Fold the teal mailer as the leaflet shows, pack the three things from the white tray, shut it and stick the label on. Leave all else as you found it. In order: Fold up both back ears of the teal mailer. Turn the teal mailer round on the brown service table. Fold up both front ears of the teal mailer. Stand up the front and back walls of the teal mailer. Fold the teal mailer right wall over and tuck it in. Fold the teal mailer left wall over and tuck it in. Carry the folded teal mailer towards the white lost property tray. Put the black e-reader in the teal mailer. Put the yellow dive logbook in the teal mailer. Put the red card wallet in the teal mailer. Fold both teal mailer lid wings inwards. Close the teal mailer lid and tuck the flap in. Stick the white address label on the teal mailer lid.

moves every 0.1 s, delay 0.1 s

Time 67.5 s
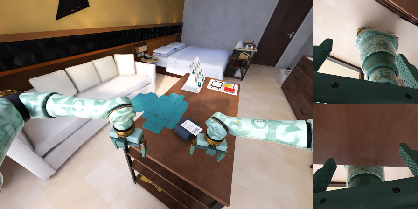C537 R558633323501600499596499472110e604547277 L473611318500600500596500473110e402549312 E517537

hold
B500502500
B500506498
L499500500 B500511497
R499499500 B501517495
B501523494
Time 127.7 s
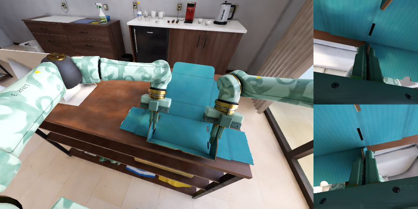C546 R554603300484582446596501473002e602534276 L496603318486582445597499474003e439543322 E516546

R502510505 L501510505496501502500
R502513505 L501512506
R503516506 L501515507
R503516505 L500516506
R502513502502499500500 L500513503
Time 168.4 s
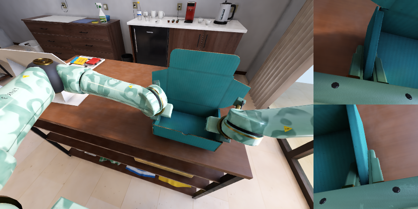C546 R561600316517585550596498471009e611518265 L505600339516585551596500471009e426542320 E516546

R501464500 L500464500
R501464499 L500464500
R500464499 L499464500
R500465499 L499465500
R500478499 L499477500
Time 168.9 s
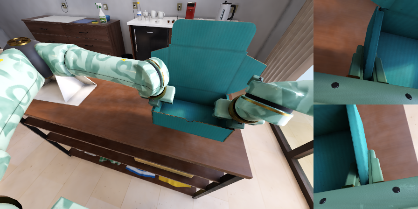C546 R561581316517585550596498471009e612507258 L505581339516585550596499471009e425529319 E516546

R501492500
hold
hold
R500500499
B500495500
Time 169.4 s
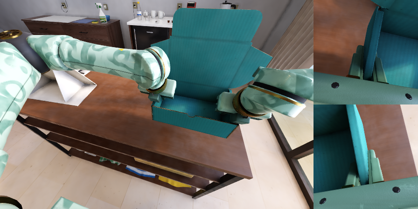C546 R561579317517585550596498471009e612506257 L505579339516585550596499471009e425528319 E516546

B499486500
B498477501
L502499499 B497467501
B497458501
B496452501
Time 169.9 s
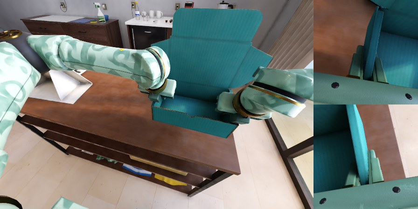C546 R562579317517585549596498471009e612506257 L505579339516585550596499471009e425528319 E516546

B496447501
B496443501
B495442501
B495443501
B496446501
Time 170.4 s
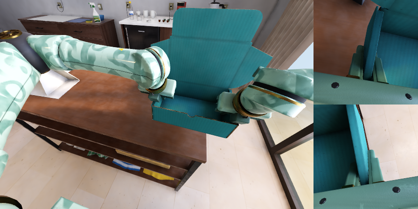C546 R561579317517585550596498471009e612506258 L505579339516585550596499471009e425528319 E516546

B497452501
B497459500
B497466500
B498476500
B499486500
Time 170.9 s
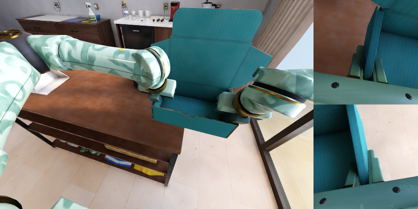C546 R561579317517585550596498471009e611506258 L505579339516585550596500471009e424528319 E516546

B500494502
B500496506
B500493512
B500488518
B500483525
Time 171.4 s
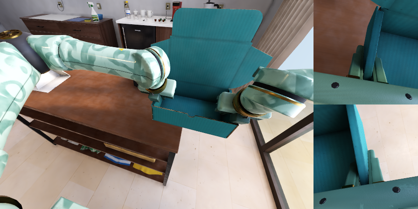C546 R561579317517585550596498471009e612506257 L505579339516585550596499471009e425528319 E516546

B501479532
B501475539
B501470545
B501466550
B502462556
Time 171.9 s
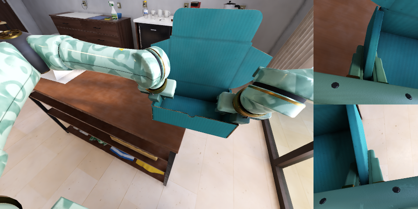C546 R561579317517585550596498471009e612506258 L505579339516585550596499471009e425528319 E516546

B503459561
B503456566
B503453570
B503451573
B503449577
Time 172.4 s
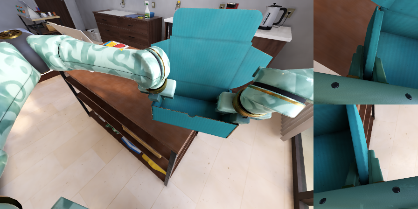C546 R561579317517585550596498471009e612506258 L505579339516585550596499471009e425528319 E516546

B504446580
B504445582
B504444583
B504443584
B504443585
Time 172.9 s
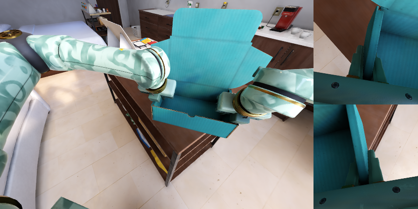C546 R561579317517585550596498471009e612506258 L505579339516585550596499471009e425528319 E516546

B505443585
B505443585
B504444584
B504445582
B504446580
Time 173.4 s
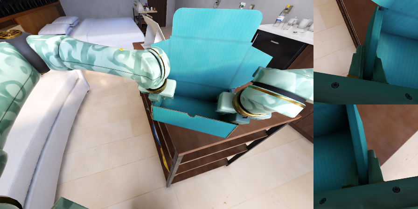C546 R561579317517585550596498471009e612506258 L505579339516585550596499471009e425528319 E516546

B504448578
B503451574
B503453570
B503455566
B502458562
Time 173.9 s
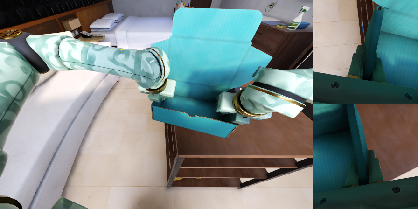C546 R561579317517585550596498471009e612506258 L505579339516585550596499471009e425528319 E516546

B502462557
B502466551
B501470545
B501473540
B501477533
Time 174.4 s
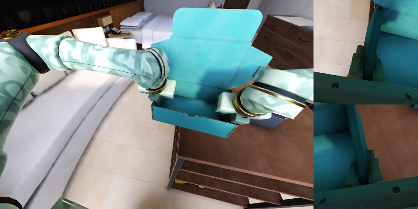C546 R561579317517585550596498471009e612506258 L505579339516585550596499471009e425528319 E516546

B500482526
B500487520
B500491514
R500500499
B500497501
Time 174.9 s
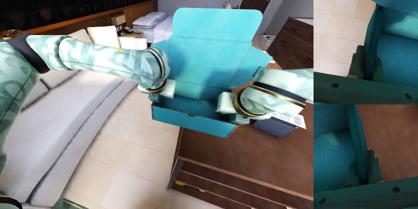C546 R561579317517585549596498471009e612506257 L505579339516585550596499471009e425528319 E516546

B500493500
B500488500
B500482500
B500476500
B500471500
